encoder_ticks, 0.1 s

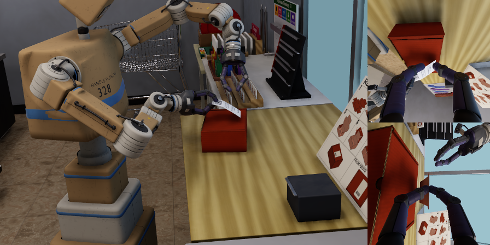R joints 59 8 -96 108 36 -53 49, 446 119 151, 74 65 -17, 20 2 98, 0, tips 0 -6 145, 0 5 146. L joints 122 34 -125 74 -51 48 -31, 503 233 169, 5 -50 -87, 100 9 0, 15, tips 0 16 146, 0 -16 147. Torso joints 425. Base. Camera 735 -1489 669, -23 91 -34, 97 22 -7
2718,2143,953,3274,2454,1448,2603,0,0,-6,145,0,5,146,3432,2431,627,2887,1468,2590,1690,15,0,16,146,0,-16,147,425,0,0,2048

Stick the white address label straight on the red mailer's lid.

2719,2132,951,3267,2459,1445,2600,0,0,7,138,0,-16,134,3432,2430,627,2887,1468,2590,1690,16,0,16,146,0,-16,147,425,0,0,2048
